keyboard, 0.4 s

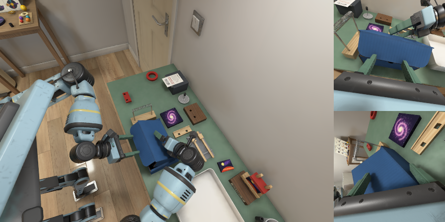R 38 717 286, -45 61 65, 75 65 -9, 109. L -107 685 237, 73 59 35, 44 0 -90, 70. Base. Camera 814, 5 85 52, 100 -6 0

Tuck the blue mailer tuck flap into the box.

R> i1 q1 l1 x1 L> d18 f21 w8 k2 j4
